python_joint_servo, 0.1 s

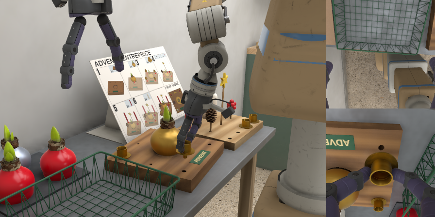R joints 85 -4 -118 109 -71 -28 113, 304 -75 111, 26 0 -97, 0 100 0, 22, tips 0 -19 145, 0 20 146. L joints 125 19 -114 106 -69 28 -95, 372 173 337, 0 0 -100, 0 -100 0, 126, tips 0 75 146, 0 -74 147. Torso joints 619. Base. Camera -11 650 464, 44 -84 -31, -89 -46 0
right.servo_j([1.491, -0.070, -2.060, 1.901, -1.238, -0.481, 1.973])
right.gripper.move(0.022)
right.move_thumb(0.000, -0.019, 0.145)
right.move_index(0.000, 0.020, 0.146)
left.servo_j([2.180, 0.327, -1.995, 1.848, -1.208, 0.489, -1.653])
left.gripper.move(0.126)
left.move_thumb(0.000, 0.075, 0.146)
left.move_index(0.000, -0.074, 0.147)
torso.move(0.619)
base.move(0.000, 0.000, 0.000)

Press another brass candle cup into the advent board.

right.servo_j([1.492, -0.069, -2.060, 1.901, -1.238, -0.480, 1.972])
right.gripper.move(0.007)
right.move_thumb(0.000, 0.001, 0.137)
right.move_index(0.000, -0.009, 0.133)
